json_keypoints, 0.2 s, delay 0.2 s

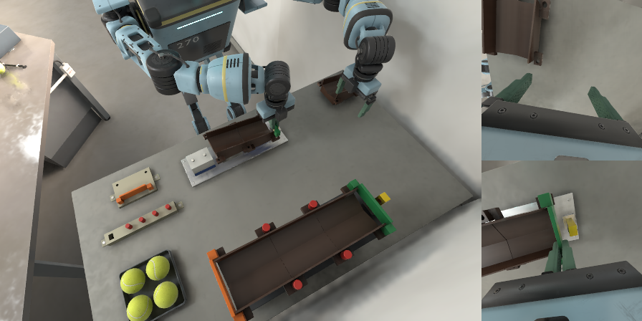R 576 71 100, 0 1 -100, -1 100 1, 5. L 631 341 115, -1 0 -100, 100 0 -1, 110. Base. Camera 988 -211 794, -44 15 -89, 45 89 -7
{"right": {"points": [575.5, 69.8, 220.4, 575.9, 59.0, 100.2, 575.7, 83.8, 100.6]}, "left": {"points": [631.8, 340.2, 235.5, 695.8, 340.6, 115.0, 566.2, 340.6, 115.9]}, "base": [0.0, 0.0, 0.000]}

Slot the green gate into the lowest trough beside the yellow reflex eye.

{"right": {"points": [575.8, 69.5, 211.3, 576.1, 60.9, 91.2, 575.9, 81.2, 91.4]}, "base": [0.3, 0.0, 0.000]}
